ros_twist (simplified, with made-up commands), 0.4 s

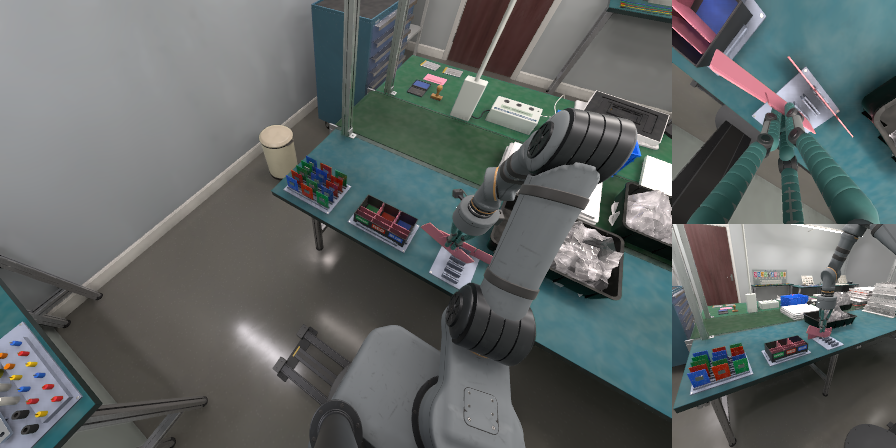R 534 105 849, 0 -1 -100, 100 0 0, 7. Base. Camera -2 208 1584, 45 30 -84, 56 -83 0

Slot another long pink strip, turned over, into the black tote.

twist: {linear: {x: 0.000, y: -0.023, z: 0.041}, angular: {x: 0.69, y: 0.00, z: 0.00}}
gripper: {position: 0.000}
cmd_vel: {linear: {x: 0.000, y: 0.000}, angular: {z: 0.000}}
